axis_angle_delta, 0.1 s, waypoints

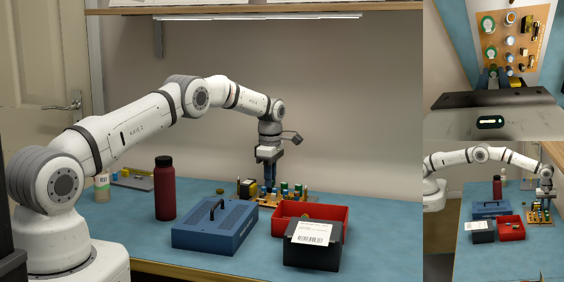R 772 -237 42, 1 0 -100, -99 10 -1, 21. Base. Camera -681 -627 546, 90 36 -24, 37 -93 -2

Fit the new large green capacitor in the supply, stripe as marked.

position: 0.0 0.0 -1.4; rotation: 0.43 0.90 0.07 0.4; gripper: 0.0
base: 0.0 0.0 0.0
